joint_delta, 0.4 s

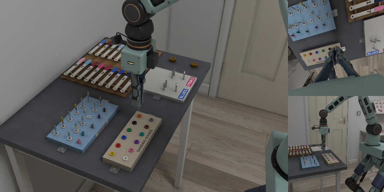R joints 13 22 -4 106 2 51 -8, 477 -128 84, 1 -1 -100, -16 -99 0, 4. Torso joints 236. Base. Camera 272 603 686, 19 -77 -61, -96 -26 2

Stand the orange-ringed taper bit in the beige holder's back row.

R500508499505499490500496
